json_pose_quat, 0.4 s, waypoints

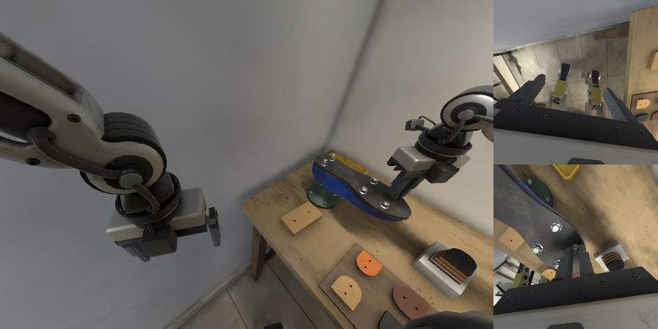R 304 -432 164, 0 -1 -100, -14 -99 1, 13. L 271 68 182, 0 0 -100, 0 -100 0, 110. Base. Camera 121 -17 491, 72 -15 -67, -21 -98 0
{"right": {"position": [0.304, -0.432, 0.164], "rotation": [0.003, 0.998, -0.069, -0.001], "gripper": 0.013}, "left": {"position": [0.271, 0.068, 0.182], "rotation": [0.000, -1.000, 0.000, 0.000], "gripper": 0.110}, "base": [0.000, 0.000, 0.000]}

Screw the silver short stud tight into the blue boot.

{"right": {"rotation": [0.003, 0.959, -0.284, -0.001], "gripper": 0.000}}
